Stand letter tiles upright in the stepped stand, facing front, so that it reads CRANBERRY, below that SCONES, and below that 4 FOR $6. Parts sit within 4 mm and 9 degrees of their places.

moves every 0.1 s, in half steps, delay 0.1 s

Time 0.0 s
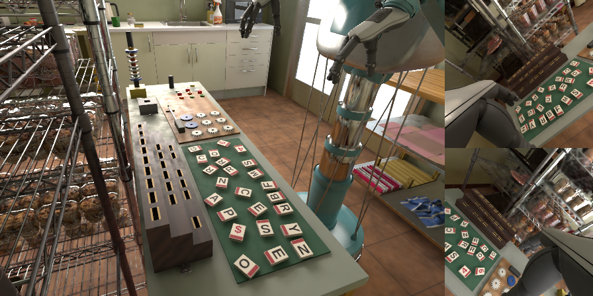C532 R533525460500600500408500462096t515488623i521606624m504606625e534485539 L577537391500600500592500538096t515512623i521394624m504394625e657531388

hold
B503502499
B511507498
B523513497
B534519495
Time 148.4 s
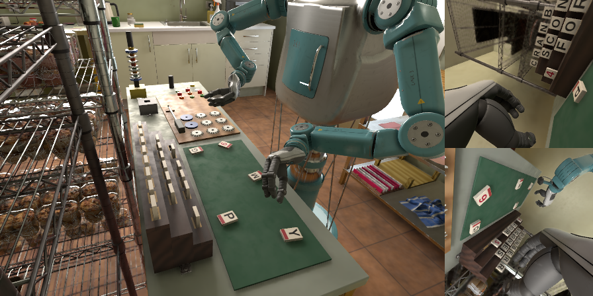C532 R492581462408519467534506406035t515521625i521571625m504572626e505531558 L535600357486564424557568546038t515480624i521427626m504427626e612562363

R494494517 L515508483525476508500e513510514
R492494516499500502500 L516508481525476508500e519512516
R492492516e514498525 L516506481528474507500
R491492518501500503500e517498529 L516506481528474507500
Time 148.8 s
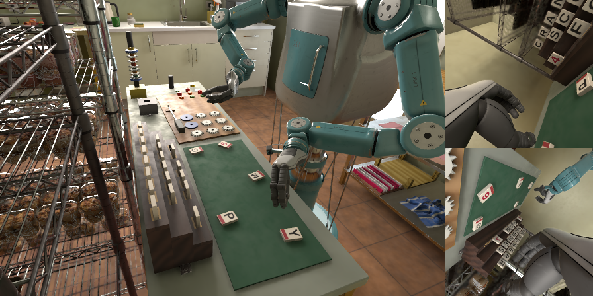C532 R490579466407519467535505406035t515521625i521571625m504572626e506529563 L540603353495579438540558571038t515480624i521427626m504427626e615564365

R489492517 L516506481528476507500
R490492515501500503500 L517506480528476507500
R488490514498500504500 L515506479528476507500
R488490514498500504500 L515506481526476507500
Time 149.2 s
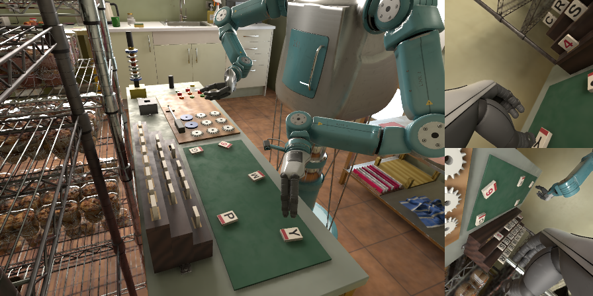C532 R488578469407517467534506406035t515521625i521571625m504572626e509528567 L543605350499588453525545586038t515480624i521427626m504427626e617563365

R488490514500500504500 L514508482526474507500
R489490512500498504500 L513510484529474506500
R489492512499498506500 L512512486529476506500
R489492512499500506500 L508512488527476505500
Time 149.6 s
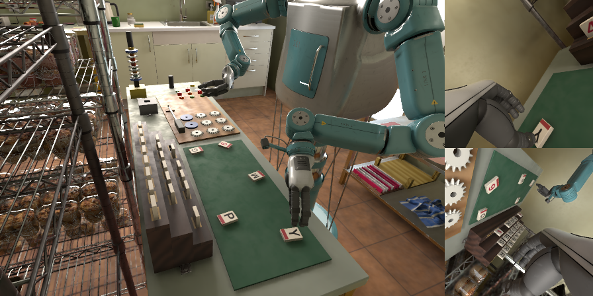C532 R485575472407513466535507407035t515521625i521571625m504572626e510526570 L546607347502597475504525597038t515480624i521427626m504427626e618564366

R490492511499500506500 L507514490527474505500
R492494507499500506500 L505514489527476505500e494504503
R495498504499500506500 L504514493522480505500e495502502
L500510496516484504500
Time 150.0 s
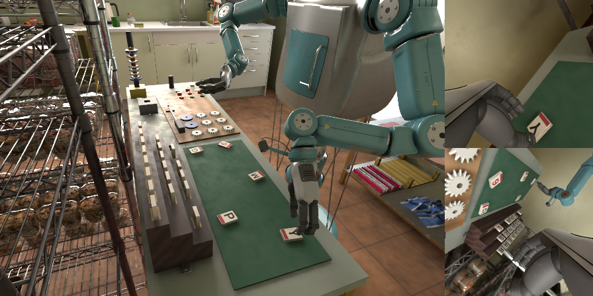C532 R484574474406509466535508407035t515521625i521571625m504572626e511525572 L547610345501600494487506599038t515480624i521427626m504427626e617565367

R499500502 L501506498508492502500
hold
R500500500499498502500 L500500500500500500500
hold
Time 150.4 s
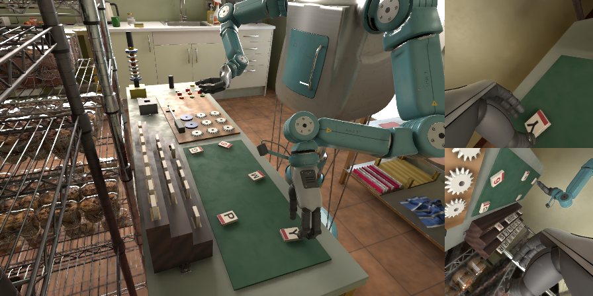C532 R484574474406508466535508407035t515521625i521571625m504572626e512525572 L547611345500600498483502598038t515480624i521427626m504427626e616565368

R500500500500500500500
hold
hold
L500514500
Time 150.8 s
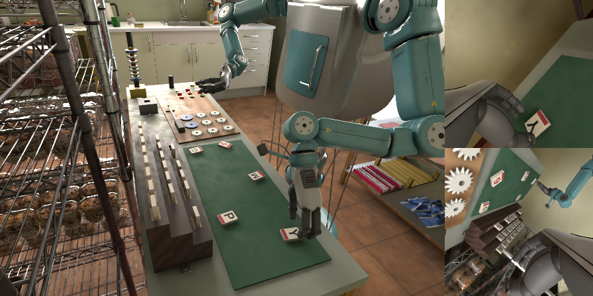C532 R484574474406508466535508407035t515521625i521571625m504572626e512525572 L547611345500600498483502598038t515480624i521427626m504427626e616565368

L498528499
L500530500
L500524500
L500518500
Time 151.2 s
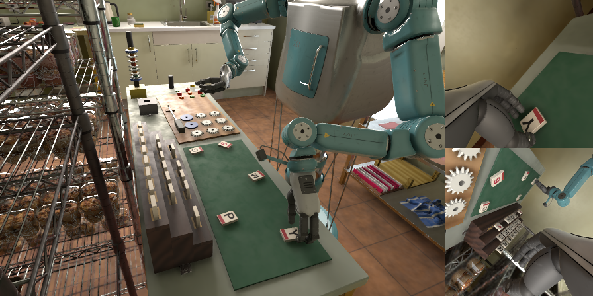C532 R484574474406508466535508407035t515521625i521571625m504572626e512525572 L547617345500600498483502598038t515480624i521427626m504427626e616566369

L500512500
hold
hold
hold
Lt500495500i500505500m500506500
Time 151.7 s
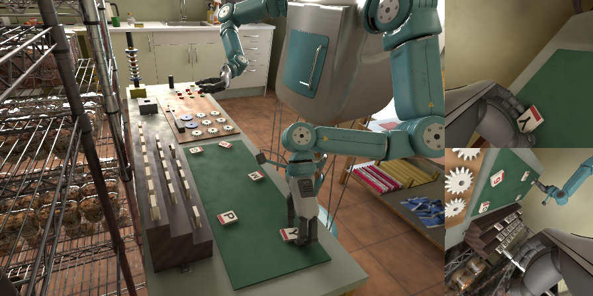C532 R484574474406508466535508407035t515521625i521571625m504572626e512525572 L547618345500600498483502598038t515480624i521427626m504427626e616566369

L502506501
Lt500495500i500506500m500506500
Lt500495500i500506500m500506500
Lt500495500i500506500m500506500
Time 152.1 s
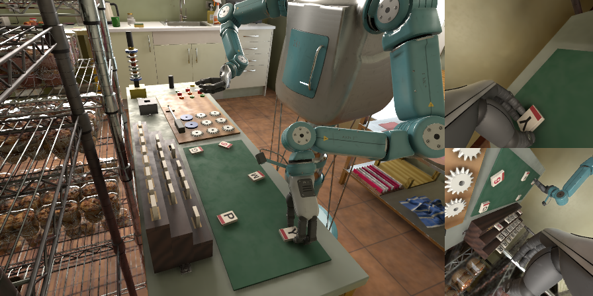C532 R484574474406508466535508407035t515521625i521571625m504572626e512525572 L547618346500600499483501599030t515478625i521433626m504433626e616566370

Lt500499500i500501500m500501500
Lt500495499i500502499m500501499
hold
Lt500493499i500504499m500503499
L503504499
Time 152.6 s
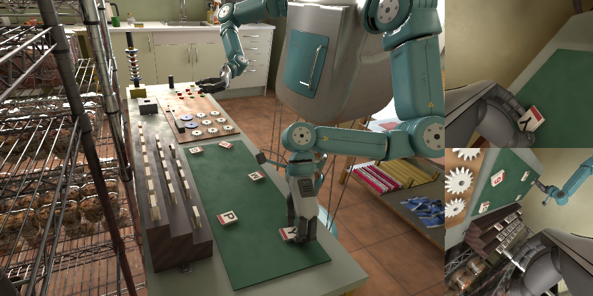C532 R484574474406508466535508407035t515521625i521571625m504572626e512525572 L547618345500600499483501598028t515477624i521434625m504434626e616566370

L503492499
L501476498
L500470500
L500482500
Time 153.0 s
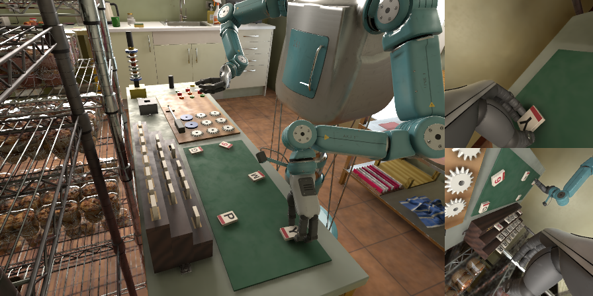C532 R484574474406508466535508407035t515521625i521571625m504572626e512525572 L547614345500600498483502599028t515477625i521434626m504435626e616566369

hold
hold
hold
L496486503499508497500
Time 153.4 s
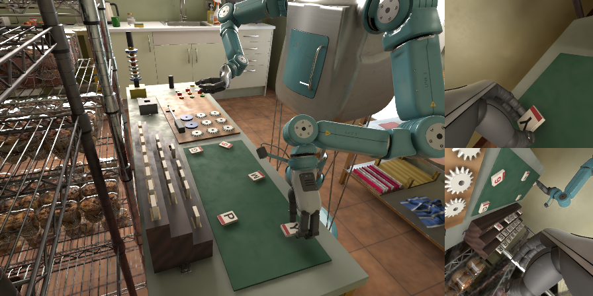C532 R484574474406508466535508407035t515521625i521571625m504572626e512525572 L547613345500600498483502598028t515477625i521434626m504435626e616566369

L491470509497518496500
L479456519495528497500
L467450528493534496500e485484477
L452446541490536497500
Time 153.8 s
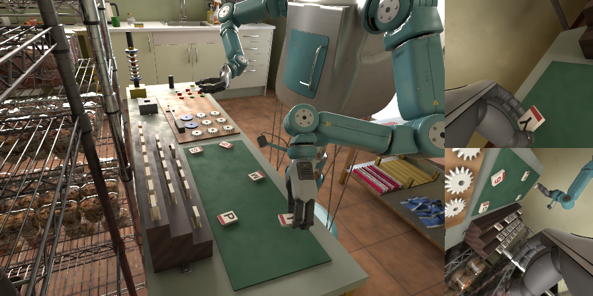C532 R484574474406508466535508407035t515521625i521571625m504572626e512525572 L543605349502600494501506600028t515477625i521434626m504435626e615563365

L443446549488536501500
L437448557486534502500
L432450562485532503500
L427454563482530504500
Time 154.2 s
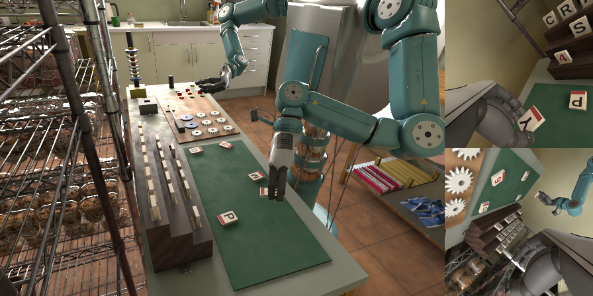C532 R484574474406508466535508407035t515521625i521571625m504572626e512525572 L530593360498599484526516595028t515477625i521434626m504435626e604564365

L427458563479530505500
L426462565479530505500e430502518
L428466566478528504500e431498521
L429470563475526505500e435498525
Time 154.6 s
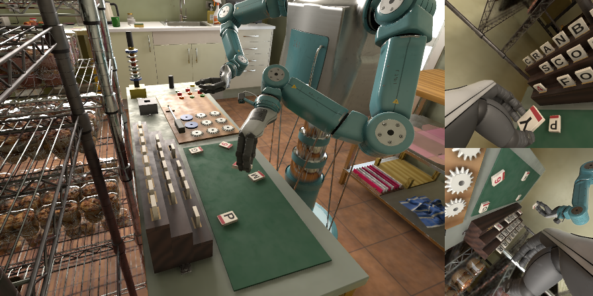C532 R484574474406508466535508407035t515521625i521571625m504572626e512525572 L514585373490595469545532583028t515477625i521434626m504435626e589565370

L430474561475526505500
L432478557475526505500e452506541
L436480555473524504500e464514551
L441482553470524505500e470514550
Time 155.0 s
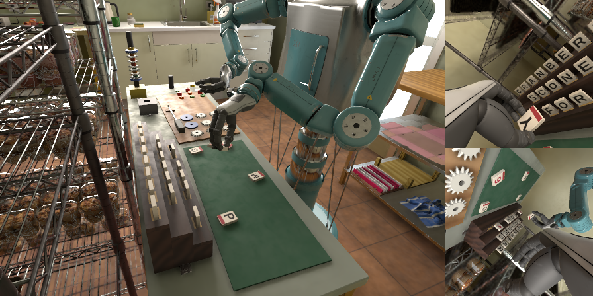C532 R484574474406508466535508407035t515521625i521571625m504572626e512525572 L499579385481587454558548566028t515477625i521434626m504435626e578566378

L442484551470524505500
L444488548471524503500
L448490545471522503500
L451494542470522502500
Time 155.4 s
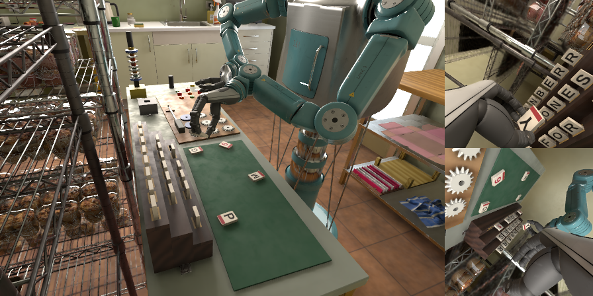C532 R484574474406508466535508407035t515521625i521571625m504572626e512525572 L485576396468572438566563540028t515477625i521434626m504435626e571565385

L452494541470522502500
L454496537470522501500
L458498534470522501500
L458498533470520501500e474482507
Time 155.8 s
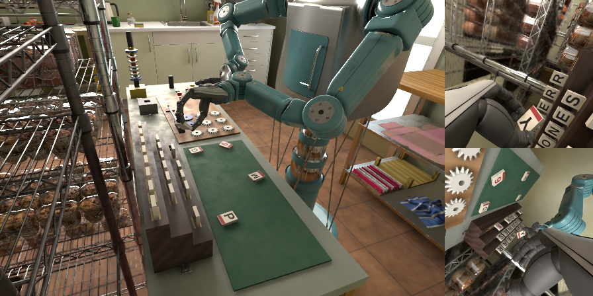C532 R484574474406508466535508407035t515521625i521571625m504572626e512525572 L475574404457557429570570514028t515477625i521434626m504435626e565563388

L459498531469520500500
L462500530469520500500
L466502527469522500500
L468502524469520500500
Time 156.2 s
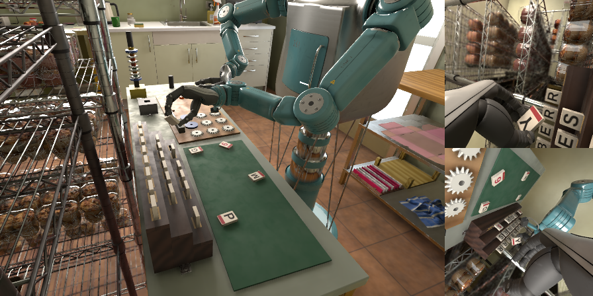C532 R484574474406508466535508407035t515521625i521571625m504572626e512525572 L466574410447539425571570486028t515477625i521434626m504435626e560560390

L468504524470520498500
L468504522468520497500
L470504518468520497500
L471504517470520498500
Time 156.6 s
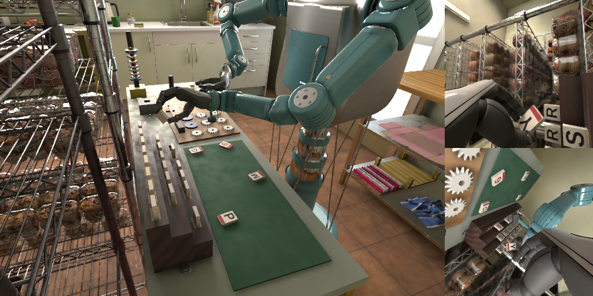C532 R484574474406508466535508407035t515521625i521571625m504572626e512525572 L459574414437522426568562461028t515477625i521434626m504435626e557557390

L474506516471520496500
L475506514469520495500
L476506512469518495500
L477506510468518497500e485478490
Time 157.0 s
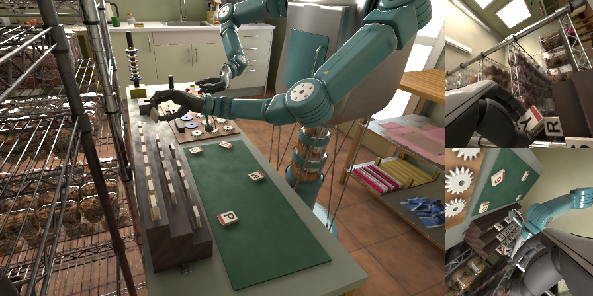C532 R484574474406508466535508407035t515521625i521571625m504572626e512525572 L454575418427508432563548439028t515477625i521434626m504435626e554554389

L479506510469520495500
L480506508469520495500
L481506506469518495500
L482508504468518492500
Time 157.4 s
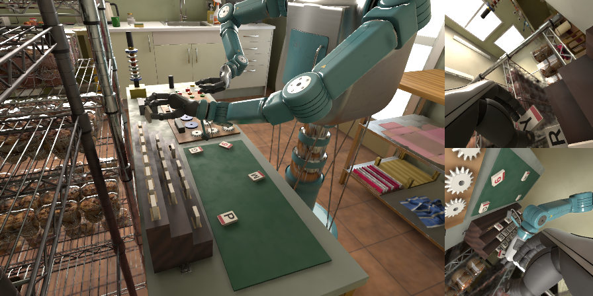C532 R484574474406508466535508407035t515521625i521571625m504572626e512525572 L450575420419496441555532423028t515477625i521434626m504435626e552550387

L483506502468518492500
L486508502468520492500
L487506500470520493500
L488506498470518493500
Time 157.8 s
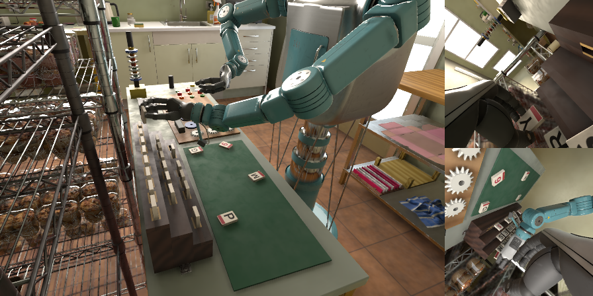C532 R484574474406508466535508407035t515521625i521571625m504572626e512525572 L446576420412488455544509411028t515477625i521434626m504435626e550545384

L488506496470518493500
L490506497474514493500
L495506497480510494500
L498502499488506496500
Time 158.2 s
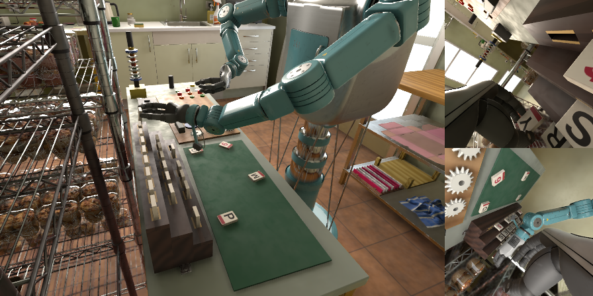C532 R484574474406508466535508407035t515521625i521571625m504572626e512525572 L444578420407485468534489407028t515477625i521434626m504435626e549541381

hold
hold
hold
L498510499501500507500
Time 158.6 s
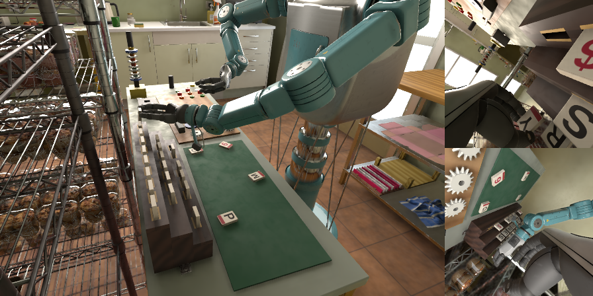C532 R484574474406508466535508407035t515521625i521571625m504572626e512525572 L444578420406485468534488407028t515477625i521434626m504435626e549541380

L500518500501502512500t501493499
L502518501
L502512501
L503506504
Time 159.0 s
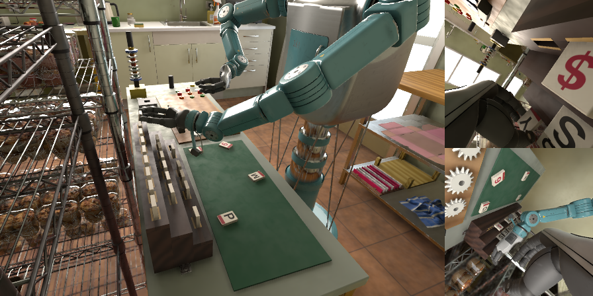C532 R484574474406508466535508407035t515521625i521571625m504572626e512525572 L444581420407480469533490406028t515477625i521434626m504435626e549544384

L503504506
L500504504506502492500
L496504498512502486500
L496502495510500489500
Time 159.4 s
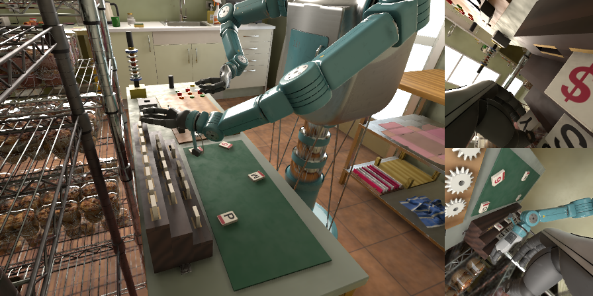C532 R484574474406508466535508407035t515521625i521571625m504572626e512525572 L444582421406486469532492406028t515477625i521434626m504435626e549543383

hold
hold
hold
L499500497502502496500
L497502496505502494500t500495499i500503499m500502499
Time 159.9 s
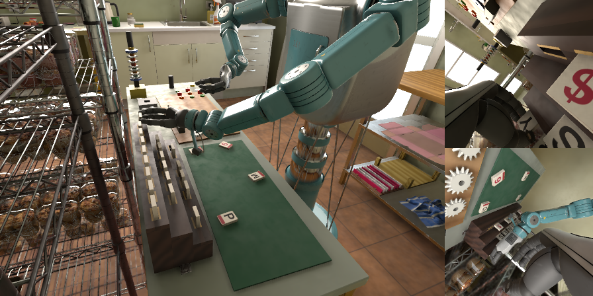C532 R484574474406508466535508407035t515521625i521571625m504572626e512525572 L444582420406489469532493405028t515477625i521434626m504435626e549543383

L497502496505500496500t500498500i500501500m500501500e496492500
L498504499t500501500i500499500m500499500
L499502502501500498500t500501500i500498500m500498500
L503502504t500502500i500498500m500498500
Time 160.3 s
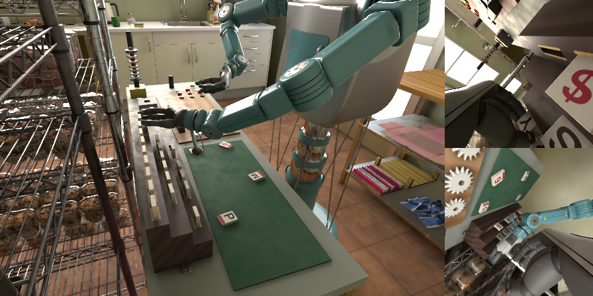C532 R484574474406508466535508407035t515521625i521571625m504572626e512525572 L443583420405492469532495405030t515478625i521433626m504434626e548542383

L507494504t500502500i500497500m500497500
L514488507t500503500i500496500m500497500
L524478510t500500499m500496500
L532472512501500498500t500499500
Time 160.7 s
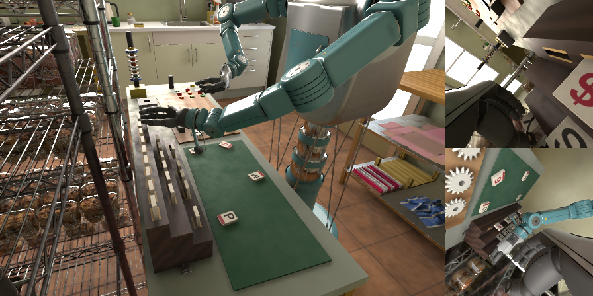C532 R484574474406508465535508407035t515521625i521571625m504572626e512525572 L446580422405493469532495405036t515481625i521429626m504430626e549541379

L528474507507500490500t500504500i500494500m500492500
L520482506516502481500t500507500i500492500m500491499
L518486505522504475500t500506500
L521490504524504472500e503466468
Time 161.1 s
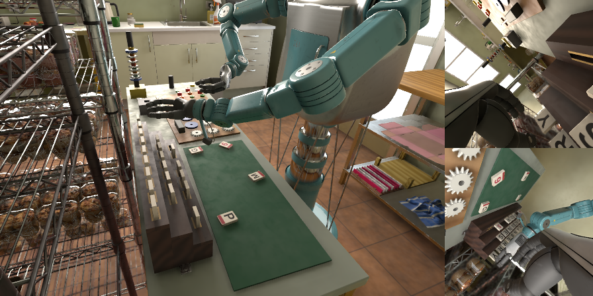C532 R484574474406508465535508407035t515521625i521571625m504572626e512525572 L451577423405505469531499405047t515485625i521422626m504422625e552537372

L521490502523502469500
L524492501521502468500
L526494502521502468500
L528496503521502468500
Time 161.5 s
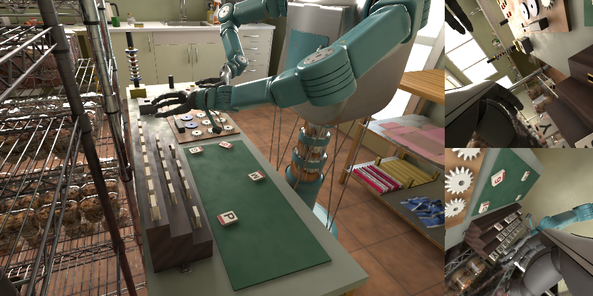C532 R484574474406508465535508407035t515521625i521571625m504572626e512525572 L456576424408530474530508405051t515486625i521420626m504420625e552529366

L530498502519500467500
L532502503519500467500
L534504504519498467500
L537508506517496466500
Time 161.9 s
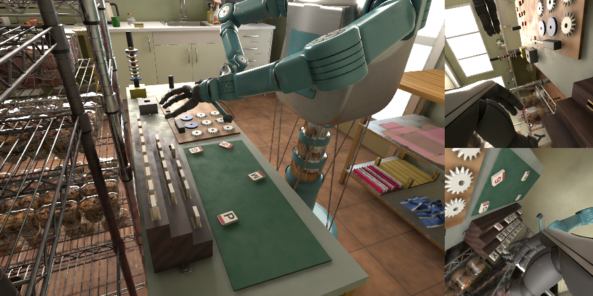C532 R484574474406508466535508407035t515521625i521571625m504572626e512525572 L464577425420557481533516407051t515486625i521420626m504420625e552520362

L541512508517496466500e493452496
L545516512517494466500
L548520516515492467500
L553526520513490466500
